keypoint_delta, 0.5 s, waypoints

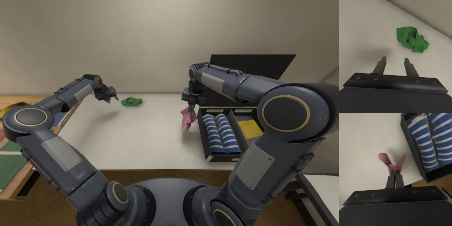R 117 453 418, -2 100 2, 92 2 -39, 3. L -396 538 589, 0 93 38, 94 -13 32, 50. Base. Head 0 49. Camera 686, 0 75 66, 100 0 0

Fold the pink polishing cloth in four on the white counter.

R611500495506499513490501507 L500500501500500500500500499 B500499500 E499500
